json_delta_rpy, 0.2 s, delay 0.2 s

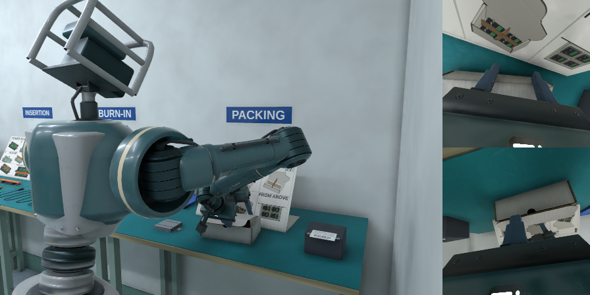R 469 -66 90, 70 15 -70, -21 98 -1, 0. L 651 7 54, 38 -8 -92, 25 -95 19, 65. Base. Camera -351 -695 493, 77 62 -14, 63 -78 -1

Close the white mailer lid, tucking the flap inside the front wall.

{"right": {"position": {"x": 1.1, "y": 0.8, "z": 5.5}}, "left": {"position": {"x": -3.8, "y": -3.5, "z": -0.6}, "rotation": {"roll": -0.3, "pitch": 0.0, "yaw": -0.6}, "grip": 0.60}}
